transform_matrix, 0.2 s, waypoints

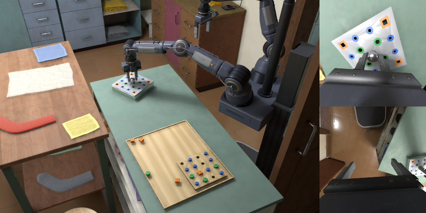R 446 -1 309, 0 0 -100, 0 100 0, 110. L 663 398 73, 0 -1 -100, -43 -90 1, 37. Base. Camera -536 1451 1157, 52 -57 -64, -74 -67 -1
right matrix: -1.000 0.000 -0.002 0.446 0.000 1.000 -0.001 -0.001 0.002 -0.001 -1.000 0.309; gripper: 0.110
left matrix: 0.901 -0.433 -0.004 0.663 -0.433 -0.901 -0.006 0.398 -0.001 0.007 -1.000 0.073; gripper: 0.037
base: 0.000 0.000 0.000

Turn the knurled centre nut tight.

right matrix: -1.000 0.000 -0.001 0.446 0.000 1.000 -0.001 -0.001 0.001 -0.001 -1.000 0.309
left matrix: 0.901 -0.433 -0.001 0.663 -0.433 -0.901 0.000 0.398 -0.001 0.000 -1.000 0.074; gripper: 0.023
